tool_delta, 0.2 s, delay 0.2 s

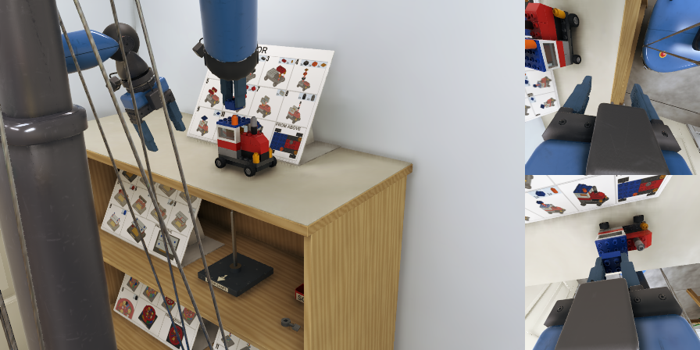R -77 293 1258, 0 100 0, 76 0 -65, 30. L -225 336 1121, 28 94 19, -66 34 -67, 73. Base. Camera 458, -1 36 93, 100 3 0

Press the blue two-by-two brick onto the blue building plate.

R499501503500500500470 L500500500 B500500500
